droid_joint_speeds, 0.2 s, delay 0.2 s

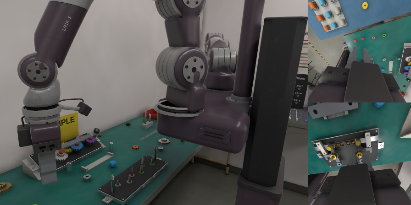R joints 66 73 -8 81 0 35 -66, 260 -638 61, 0 0 -100, 0 -100 0, 19. L joints 56 6 49 99 0 27 6, 236 453 177, 0 0 -100, 89 -45 0, 20. Torso joints 780. Base. Camera -172 703 450, 50 -83 -24, -85 -52 4

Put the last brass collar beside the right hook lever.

[0.00, 0.04, 0.02, -0.02, 0.00, -0.04, 0.00, 0.90, 0.00, 0.00, 0.00, 0.00, 0.00, 0.00, 0.00, 0.79, 0.000, 0.000, 0.000, 0.00]
